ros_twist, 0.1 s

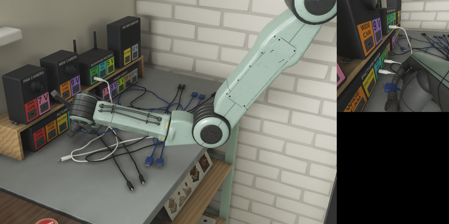R 726 81 24, 58 -4 -81, -6 -100 0, 6, tips 21 38 129, 24 72 132, 8 54 75, -13 52 67. Base. Camera -47 1004 707, 39 -80 -46, -90 -45 2

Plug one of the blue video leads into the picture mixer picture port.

twist: {linear: {x: 0.010, y: 0.001, z: -0.012}, angular: {x: 0.00, y: 0.00, z: 0.00}}
gripper: {position: 0.000}
thumb: {thumb_x: 0.000, thumb_y: 0.000, thumb_z: 0.000}
index: {index_x: 0.000, index_y: 0.000, index_z: 0.000}
middle: {middle_x: 0.000, middle_y: 0.000, middle_z: 0.000}
ring: {ring_x: 0.000, ring_y: 0.000, ring_z: 0.000}
cmd_vel: {linear: {x: 0.000, y: 0.000}, angular: {z: 0.00}}
